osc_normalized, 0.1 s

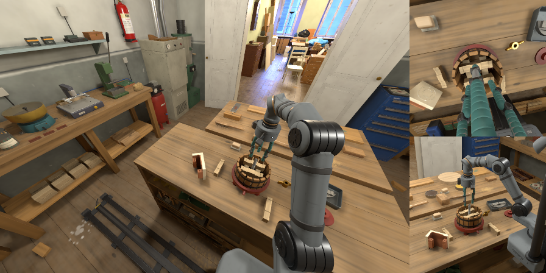R 581 195 206, 1 0 -100, 53 -85 0, 56. Base. Camera 14 209 761, 66 36 -66, 48 -88 0

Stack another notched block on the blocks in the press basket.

[-0.082, -0.063, 0.048, 0.003, -0.003, 0.048, 0.13, 0.000, 0.000, 0.000]
